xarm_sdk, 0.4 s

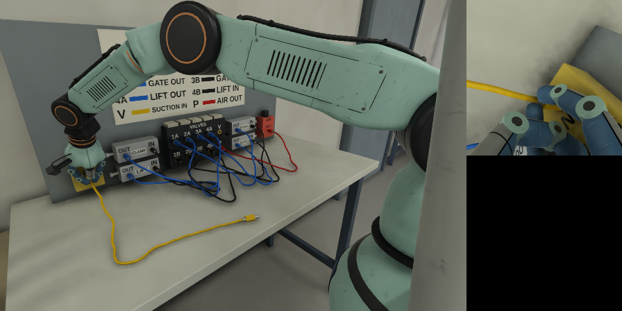R 684 333 84, 45 0 -90, 90 0 45, 18, tips 0 28 102, 10 -5 145, -10 -6 145. Base. Camera -83 405 413, 72 -58 -37, -63 -78 -1
arm.set_servo_cartesian([683.6, 333.1, 84.3, 153.6, 0.0, 89.9])
arm.set_gripper_position(107)
arm.move_thumb(0.0, 27.6, 101.6)
arm.move_index(10.2, -5.5, 145.4)
arm.move_middle(-10.0, -6.1, 144.5)
base.move(0.0, 0.0, 0.0)

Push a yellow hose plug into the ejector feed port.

arm.set_servo_cartesian([687.1, 332.8, 84.2, 153.1, -0.1, 90.0])
arm.set_gripper_position(17)
arm.move_thumb(0.0, 27.7, 101.5)
arm.move_index(6.9, 6.2, 147.6)
arm.move_middle(-4.7, 3.3, 145.7)
